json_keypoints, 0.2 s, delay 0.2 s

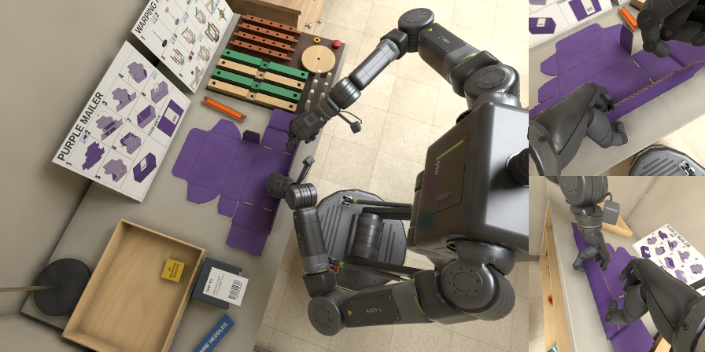R 413 -104 95, 13 20 -97, 68 70 23, 28, tips 16 17 107, 16 77 107, 6 43 74, -10 40 66, -21 39 59. L 423 -1 1, -21 -32 -92, -98 13 18, 15, tips 16 -22 107, 18 -60 107, 6 -44 67, -10 -42 59, -21 -39 54. Base. Camera 400 316 999, 9 -30 -95, -95 -30 0
{"right": {"points": [397.3, -127.3, 211.8, 396.9, -120.3, 89.7, 429.1, -86.9, 100.8], "thumb": [16.5, 17.4, 106.7], "index": [16.1, 76.6, 107.3], "middle": [6.1, 43.5, 74.4], "ring": [-9.8, 40.0, 66.4], "little": [-20.6, 39.4, 59.4]}, "left": {"points": [449.1, 37.3, 112.2, 406.4, 1.3, 4.5, 440.5, -3.1, -1.8], "thumb": [16.4, -22.2, 107.5], "index": [18.3, -60.3, 106.6], "middle": [6.5, -44.1, 67.4], "ring": [-10.3, -42.3, 58.6], "little": [-21.4, -38.9, 53.5]}, "base": [0.0, 0.0, 0.000]}

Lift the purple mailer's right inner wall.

{"right": {"points": [397.5, -127.2, 211.8, 397.0, -120.2, 89.7, 429.2, -86.9, 100.8], "thumb": [16.4, 17.4, 106.7], "index": [16.0, 76.5, 107.3], "middle": [6.1, 43.5, 74.5], "ring": [-9.9, 40.2, 66.2], "little": [-20.3, 39.4, 59.4]}, "left": {"points": [449.3, 38.2, 110.4, 406.2, 1.8, 3.1, 440.7, -2.6, -3.5], "thumb": [17.0, -25.2, 104.6], "index": [18.5, -59.8, 105.5], "middle": [6.5, -43.7, 73.1], "ring": [-9.7, -40.4, 65.5], "little": [-21.3, -38.9, 59.2]}, "base": [0.0, -0.1, 0.000]}
